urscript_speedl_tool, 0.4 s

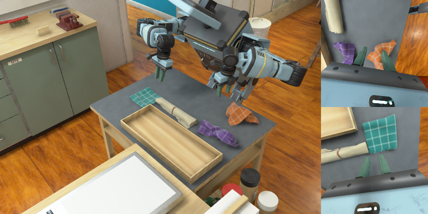R -60 908 1408, -21 97 -7, -65 -9 76, 26. L 253 903 1243, -7 99 10, 87 1 50, 43. Base. Camera 1890, -4 62 79, 100 6 0

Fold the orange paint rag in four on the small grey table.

speedl(in_tool([0.000, 0.000, 0.000, 0.00, 0.00, 0.00]), a=5) # right
rq_move(195) # right
speedl(in_tool([-0.133, 0.007, 0.052, -0.04, -0.13, 0.44]), a=5) # left
rq_move(158) # left
set_base([0.000, 0.000, 0.000])
